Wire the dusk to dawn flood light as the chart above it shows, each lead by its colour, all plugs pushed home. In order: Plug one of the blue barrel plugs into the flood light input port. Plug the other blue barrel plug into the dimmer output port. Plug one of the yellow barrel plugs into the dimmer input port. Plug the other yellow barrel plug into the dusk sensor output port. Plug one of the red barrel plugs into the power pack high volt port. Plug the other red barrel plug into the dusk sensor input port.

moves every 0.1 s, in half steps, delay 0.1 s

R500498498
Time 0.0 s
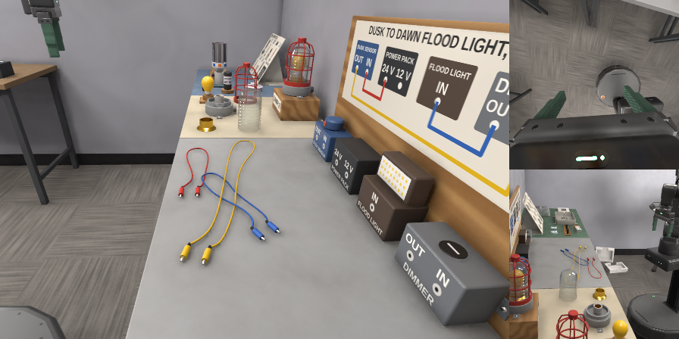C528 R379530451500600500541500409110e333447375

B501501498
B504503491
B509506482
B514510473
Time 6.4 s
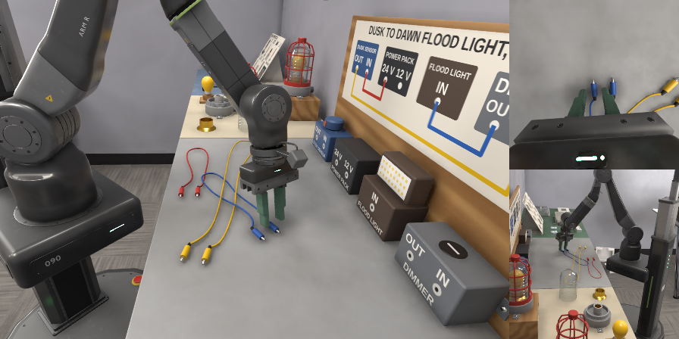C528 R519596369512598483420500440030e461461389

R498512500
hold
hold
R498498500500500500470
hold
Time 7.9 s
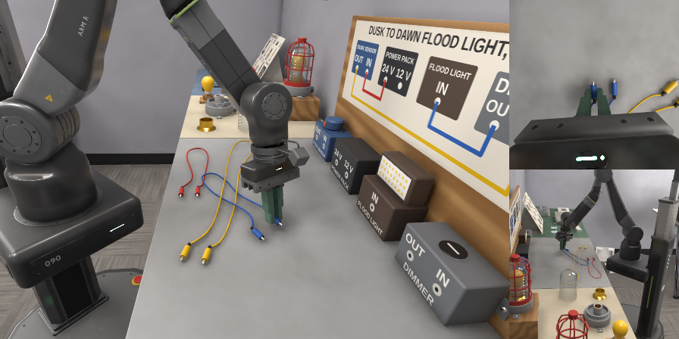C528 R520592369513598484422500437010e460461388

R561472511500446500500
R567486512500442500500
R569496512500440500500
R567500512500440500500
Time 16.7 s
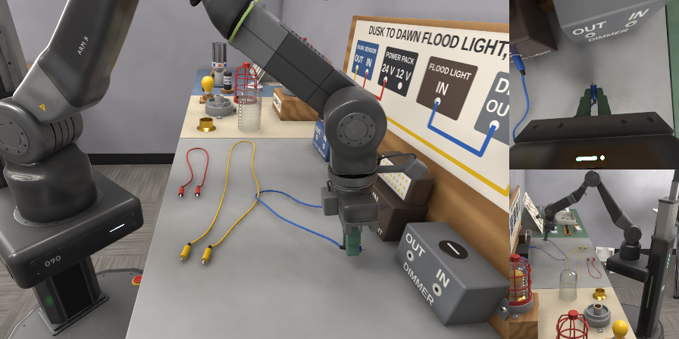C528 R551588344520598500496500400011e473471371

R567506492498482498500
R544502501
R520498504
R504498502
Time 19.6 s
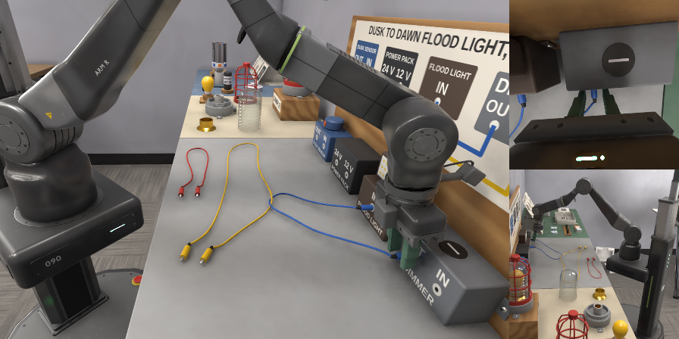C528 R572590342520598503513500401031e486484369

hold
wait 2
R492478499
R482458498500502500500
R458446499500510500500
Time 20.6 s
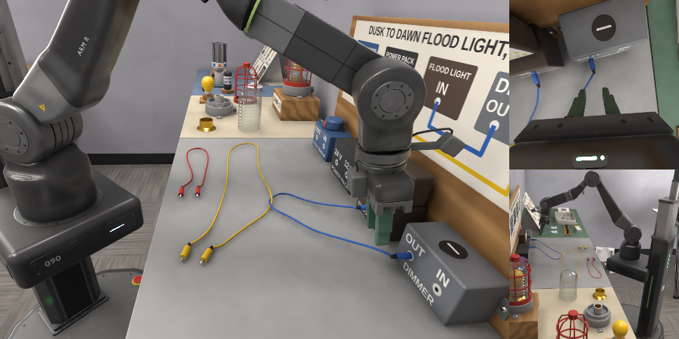C528 R559578343520598500496500400031e473471371

R423492503500560500500
R425496506500560500500
R425498507500560500500
R425498507500560500500
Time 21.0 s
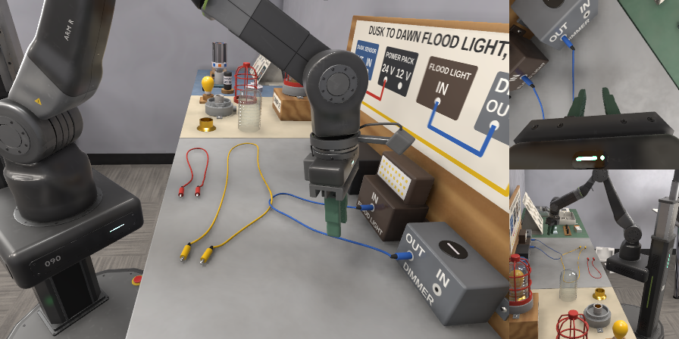C528 R540576344518598490448501415031e462462374

R425498506500560500500
R425498506500560500500
R425498506500560502500
R425498506500560502500
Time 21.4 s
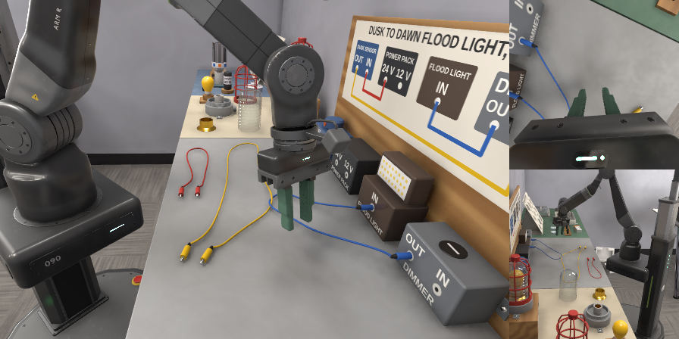C528 R524576345512598483415501447031e454457377

R425500506500560500500
R423502507500560500500
R425502507500558500500
R425504507500558500500
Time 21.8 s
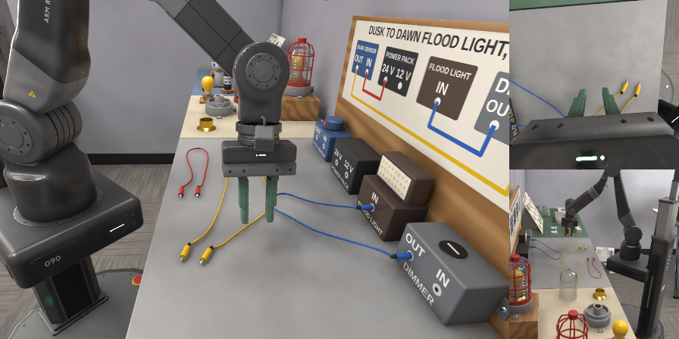C528 R509576347504598480401500485031e446453379

R423512505500558500500
R427528506500546500500
R435542507500530502500
R459544503500514502500
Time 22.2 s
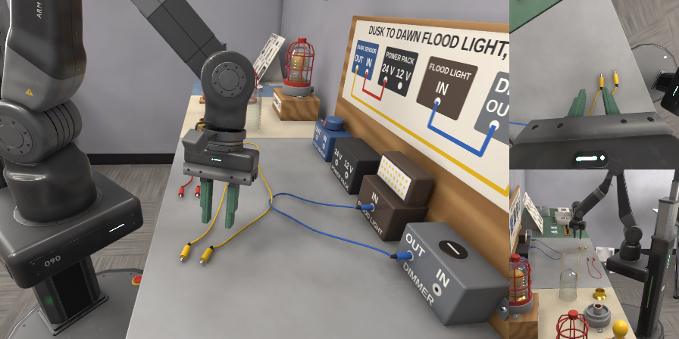C528 R493580348495598480403501526031e441451379

R486538500
R496522500
R498506500
hold
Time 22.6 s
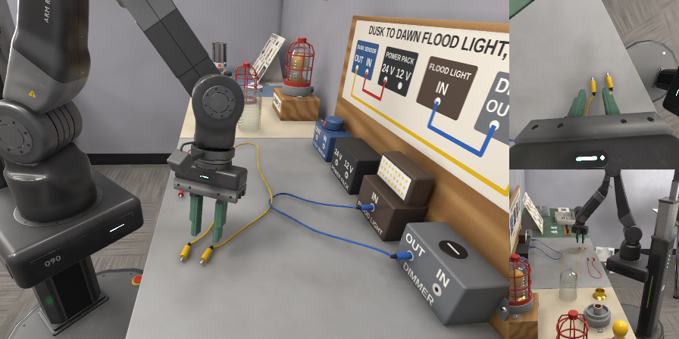C528 R488588348493598480405500532031e446453379

hold
R500516500
R500532498
R500536496
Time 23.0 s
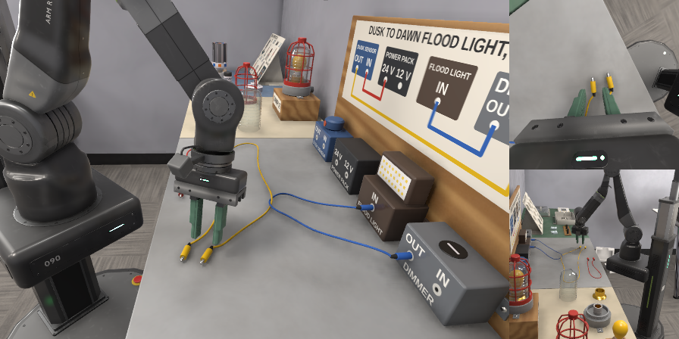C528 R488590348493598480405500532031e447454379

R500534498
R498528498502498498500
R498520498
R498510500500500500500
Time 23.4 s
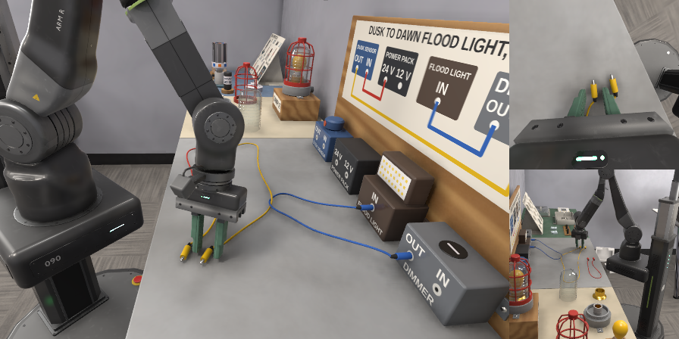C528 R488597348494598481405500531031e455457378

hold
hold
R498500500500500500470
hold
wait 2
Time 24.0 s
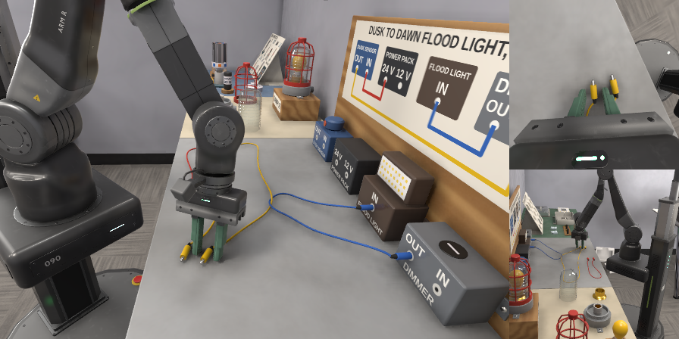C528 R488598348493598480405500531031e456458378

hold
hold
hold
hold
R498476500
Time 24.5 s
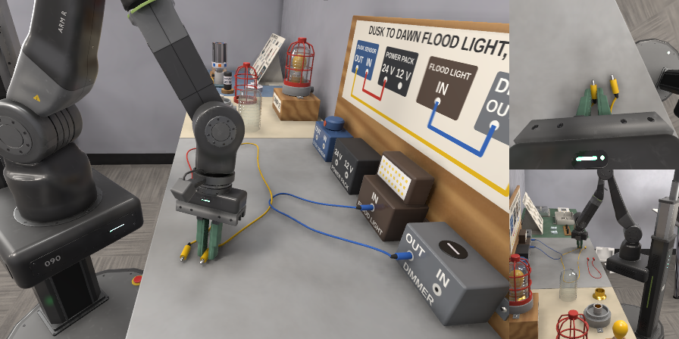C528 R488598348493598480405500531010e456458377

R502452498500496500500
R523438491500480500500
R548438481500464500500
R565456477500450500500
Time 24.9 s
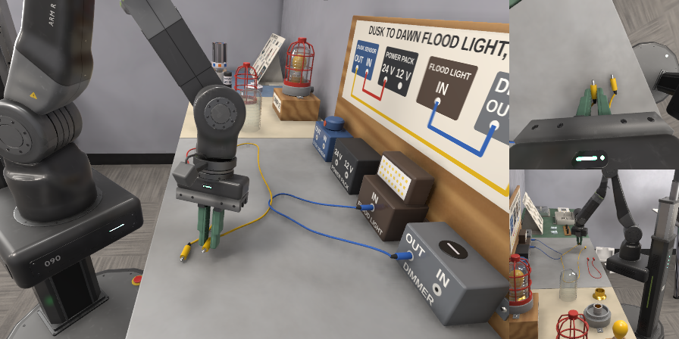C528 R490589347495598480403500525010e449454378

R571476474500440500500
R576490472500436500500
R576496472500436498500
R573500474500438498500
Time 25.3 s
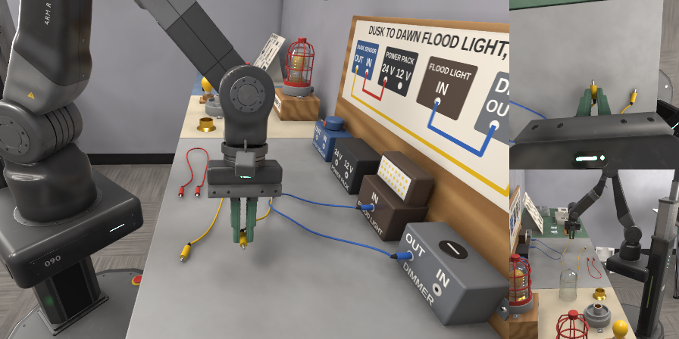C528 R506583341503598480402500482010e450455376

R573502474500438500500
R575504474500436500500
R573504474500436498500
R574502472500436498500
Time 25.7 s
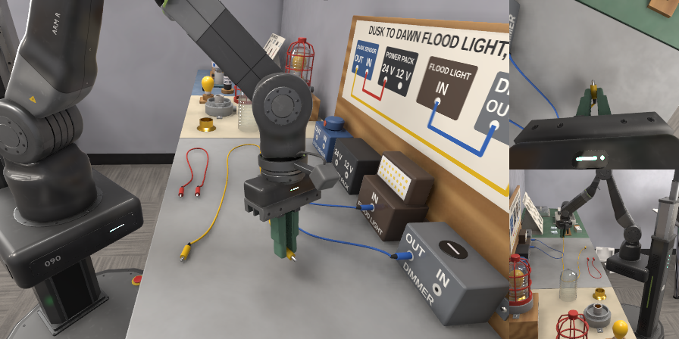C528 R523584336512598485422500438010e458460372

R573502474500436500500
R573504474500436500500
R573504474500436500500
R573504474500436500500
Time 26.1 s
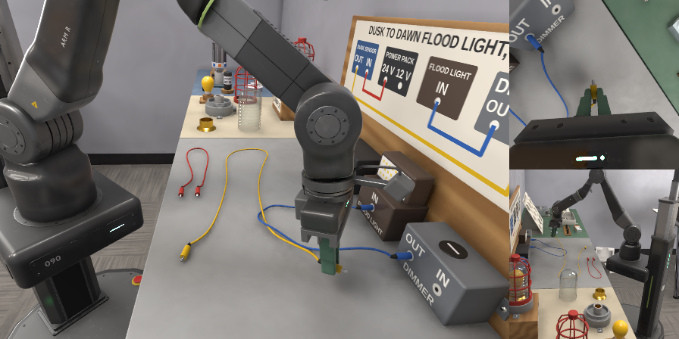C528 R540585330518598493461500408010e467467366

R575506476500440498500
R580512483500452498500
R582518487500464500500
R567516496498480500500
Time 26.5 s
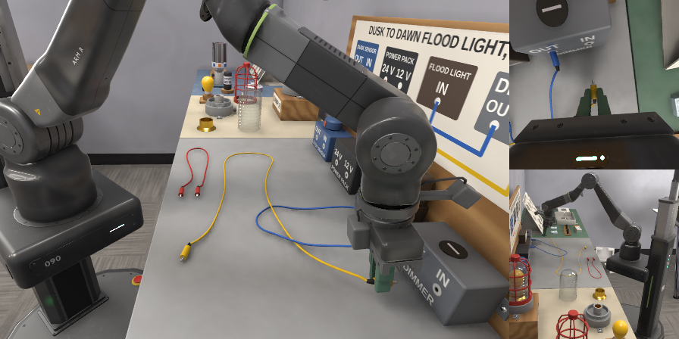C528 R558587325519598501504501400010e478478360

R544510501
R522502502
hold
hold
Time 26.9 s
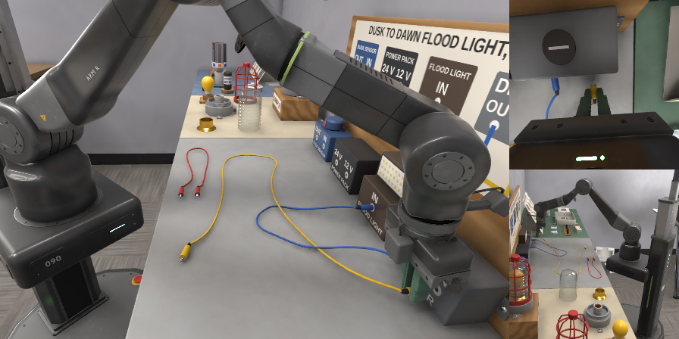C528 R569590324519598502512500401010e486486360

hold
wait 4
R504496500502500498500
R512496501
R516498502
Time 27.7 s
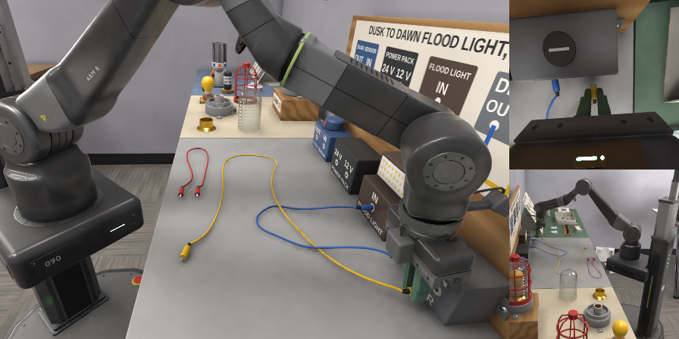C528 R570590325520598503512500401010e486486359

R516498502
R518498502
R520498502
R518498502
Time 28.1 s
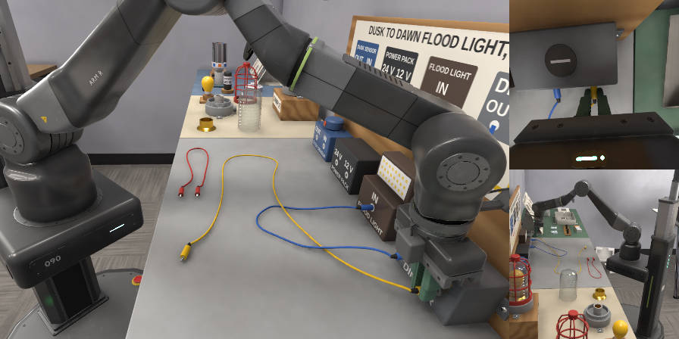C528 R573590325519598503512501401010e488489359

hold
R502498500
R494498499
hold
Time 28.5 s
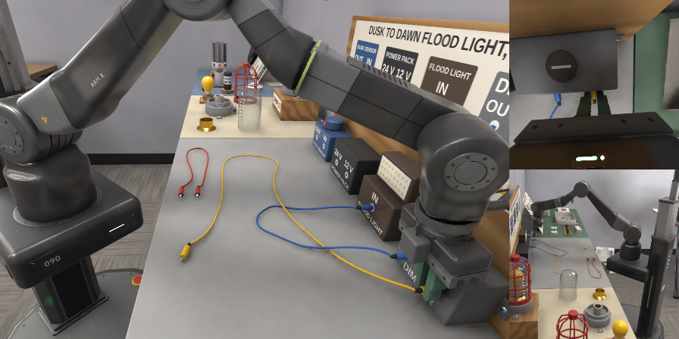C528 R574590325519598503512501401011e489490359

R494498499
hold
hold
R494498499500500500520
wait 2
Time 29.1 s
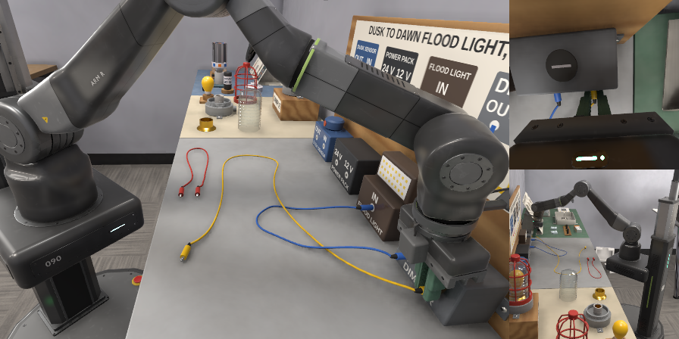C528 R574590325520598503512501401011e488489360

hold
hold
hold
hold
hold
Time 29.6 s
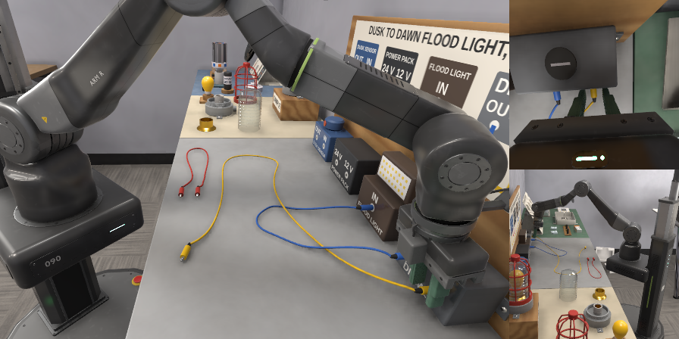C528 R574590325520598503512501401031e488489359

R492476501
R480454502500502500500
R453444507500508500500
R428446512500516500500
